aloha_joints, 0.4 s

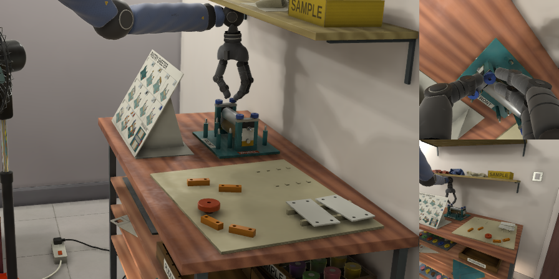R joints 49 8 1 42 57 -91 25, 989 -458 912, 0 -6 -100, 2 -100 6, 20, tips 0 -22 176, 15 20 177, -15 21 178. Torso joints 930. Base. Camera -1007 -1558 1464, 82 49 -30, 52 -85 4
[0.860, 0.133, 0.011, 0.735, 0.995, -1.595, 0.444, 0.13, 0.000, -0.022, 0.176, 0.015, 0.020, 0.177, -0.015, 0.021, 0.178, 0.930, 0.000, 0.000, 0.000]

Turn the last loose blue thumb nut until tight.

[0.755, 0.156, 0.064, 0.922, 0.564, -1.648, -0.070, 0.16, 0.000, -0.024, 0.176, 0.015, 0.023, 0.178, -0.015, 0.022, 0.178, 0.930, 0.000, 0.000, 0.000]
